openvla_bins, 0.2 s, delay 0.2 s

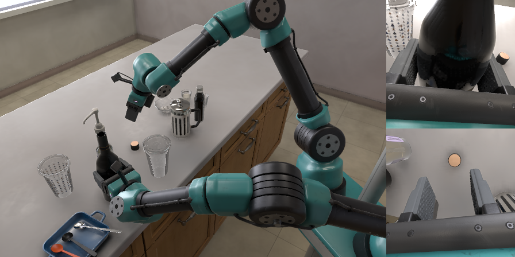R -211 -58 1068, -37 70 61, 19 -59 79, 50. L -258 131 926, -69 -45 57, 72 -42 55, 75. Camera 783, 1 -79 -61

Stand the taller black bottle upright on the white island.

128 128 128 128 128 128 135 128 128 128 128 128 128 255
